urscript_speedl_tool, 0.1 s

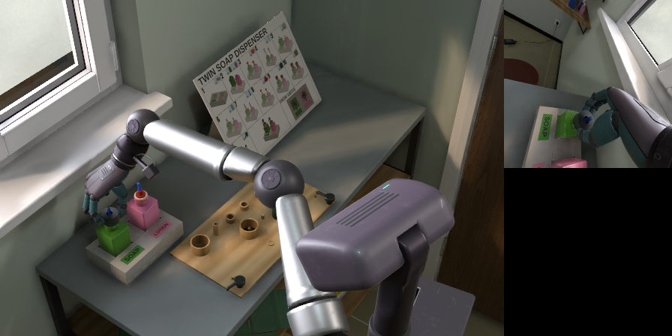R -341 1201 1180, -2 100 3, -88 0 -47, 32, tips 16 21 124, 24 68 125, 6 68 126, -10 43 56, -22 42 51. Base. Camera 1354, -1 67 74, 100 1 0

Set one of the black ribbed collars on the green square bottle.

speedl(in_tool([0.008, -0.006, 0.005, 0.04, -0.07, 0.14]), a=5)
rq_move(210)
set_thumb([0.000, 0.000, 0.000])
set_index([0.000, 0.000, 0.000])
set_middle([0.000, 0.000, 0.000])
set_ring([0.000, 0.000, 0.000])
set_little([0.000, 0.000, 0.000])
set_base([0.000, 0.000, 0.00])
